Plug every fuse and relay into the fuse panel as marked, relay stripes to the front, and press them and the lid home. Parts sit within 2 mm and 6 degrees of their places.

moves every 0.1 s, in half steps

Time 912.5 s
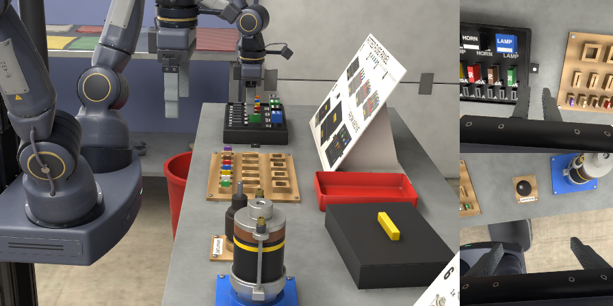C521 R481578507500600500493500400110e404532514 L515625645500600500498500400019e448533669

L466500399
L465500397
L464500394
L465506397
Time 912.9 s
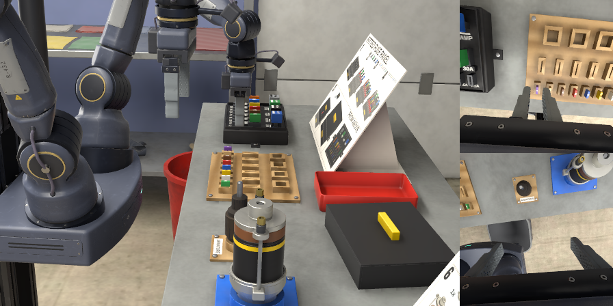C521 R481578507500600500493500400110e404532514 L508625623500600501498501400019e451533664

L466516404
L472530417
L477546434
L486552462e539512475
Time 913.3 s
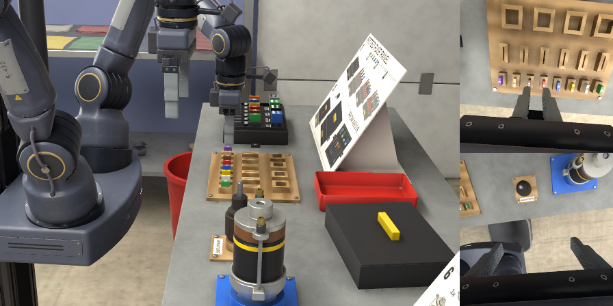C521 R481578507500600500493500400110e404532514 L503631605500600501498501400019e458534656

L492552484
L497544497
L497530501
L497516501
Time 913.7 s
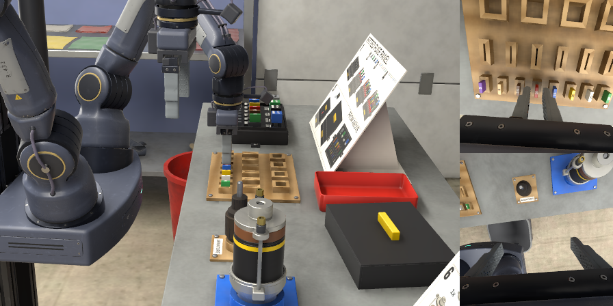C521 R481578507500600500493500400110e404532514 L502641602500600500498500400019e464536653

L499506502
hold
hold
hold
L498498499500500500481
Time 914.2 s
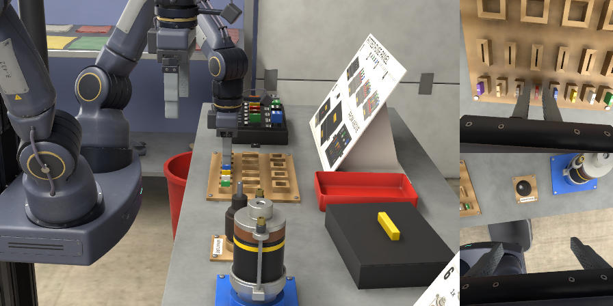C521 R481578507500600500493500400110e404532514 L502642602500600500498500400019e464536652

hold
hold
hold
hold
